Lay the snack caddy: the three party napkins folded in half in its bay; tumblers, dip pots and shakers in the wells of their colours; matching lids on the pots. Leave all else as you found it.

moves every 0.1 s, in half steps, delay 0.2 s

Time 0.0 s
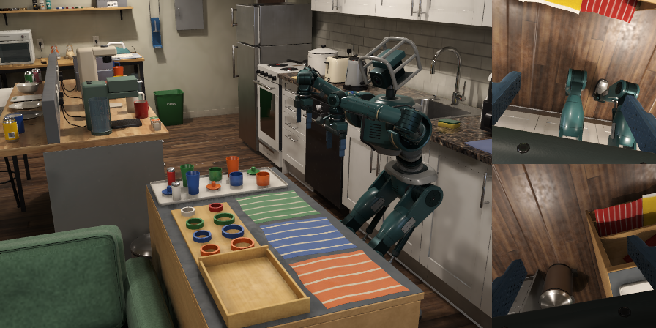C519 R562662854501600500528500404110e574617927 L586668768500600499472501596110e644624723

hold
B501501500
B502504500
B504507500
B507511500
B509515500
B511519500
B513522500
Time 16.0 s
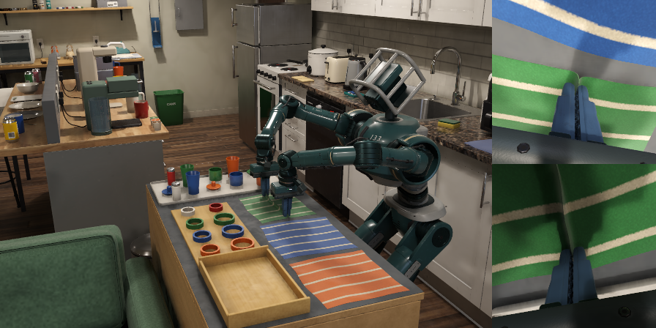C519 R514704742502600493405500469002e539629813 L531703691497600506405499469002e590630644

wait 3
R500494500 L498494499
R500486500 L498486499
R500478500 L500478500
R500470500 L500472500
R500462500 L500462500
R500456500 L500456500
R500454500 L500454500
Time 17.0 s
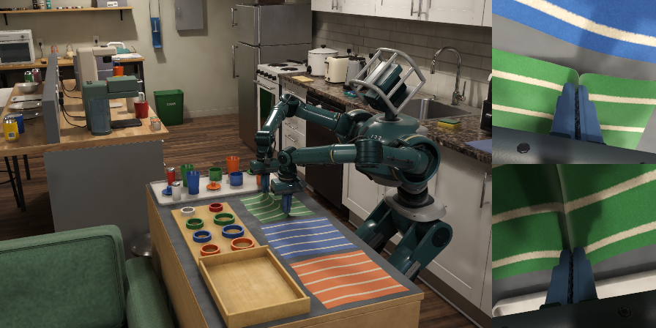C519 R514700742502600493405500469002e540627813 L531700691497600506405499469002e591629644

R500454500 L500456500501500498500
R500454500 L500456500
R500454500 L500454500
R500454500 L500454500
R500454500499500502500 L498456499499502502500
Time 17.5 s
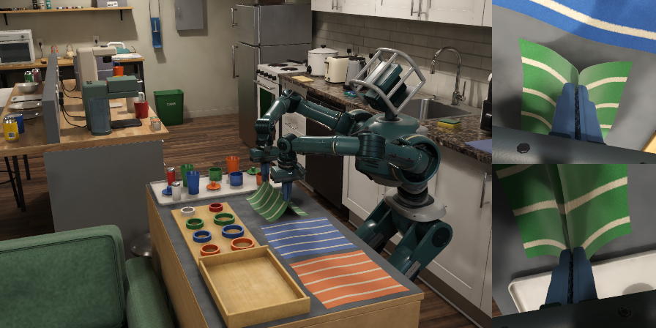C519 R514687742502600493405500469002e542623814 L530687691498600507405500469002e592624645

R496454498498500504500e512476499 L494456499498502504500e507476508
R490456498497500505500 L490456498497500507500
R486456496498500510500 L488456497496500509500
R485456495496500514500 L485456495497500512500
R483456494495500515500 L483456494495500515500
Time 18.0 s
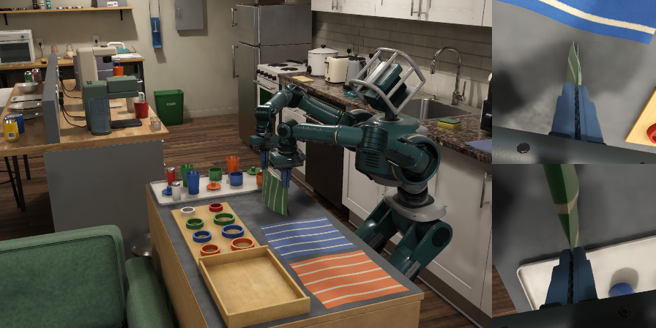C519 R513674742499600492405497469002e545617814 L529674691495600506405497469002e594619647

R482456496495500515500 L483458494495500515500
R485462495496500514500 L485464495497500512500
R486470496496500509500 L486470496498500510500
R490476498497500507500 L490476498498500510500
R494484499499500506500 L492484498
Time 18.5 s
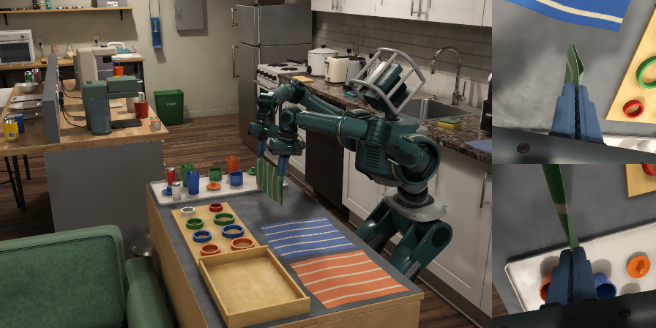C519 R508663741486598488406483469002e547613815 L525663689483599502406484470002e596614648

R498492499 L496492498499500502500
R498498499
hold
hold
hold
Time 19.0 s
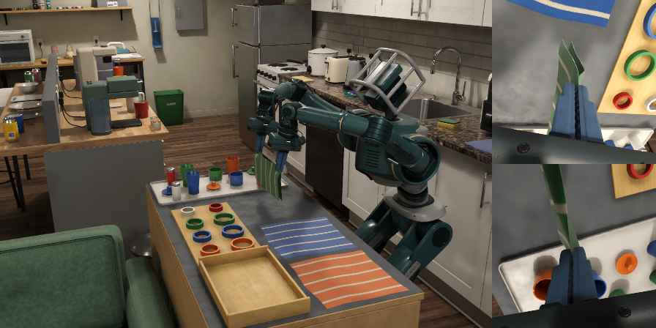C519 R507659740482598487407479470002e548612814 L523659689479598501407480470002e597613648

hold
hold
hold
hold
hold
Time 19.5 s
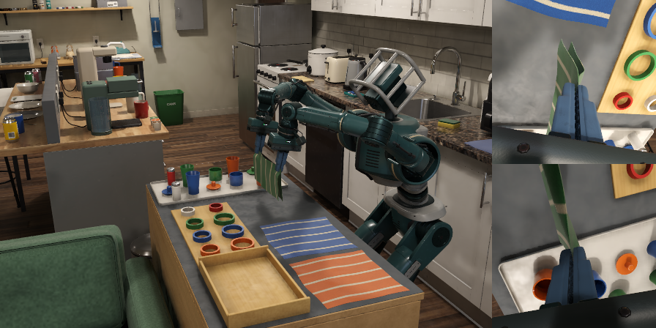C519 R507659740482598487407479470002e548612814 L523659689479598501407480470002e597613648

hold
B500501500
B500503500
L500500500 B500505500
B500508500
B500511500
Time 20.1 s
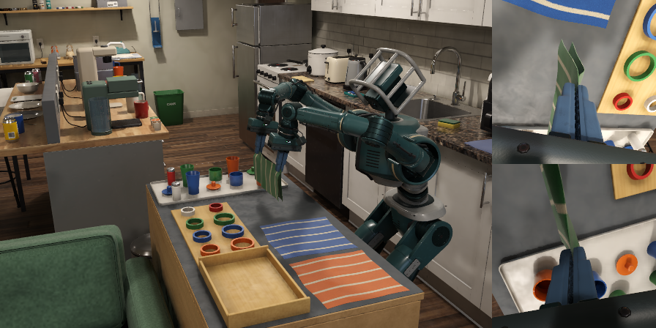C519 R507659740482598487407479470002e548612814 L523659688479598501407480470002e597613648

B500513500
B501515500
B501518500
B501521500
B500523500
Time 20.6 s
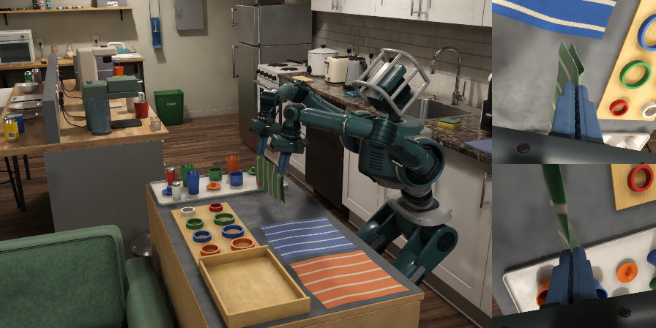C519 R509659733482598487407479470002e550612808 L525659681479598501407480470002e599613642

B500524500
B500526500
B501528500
B501530500
B501531500
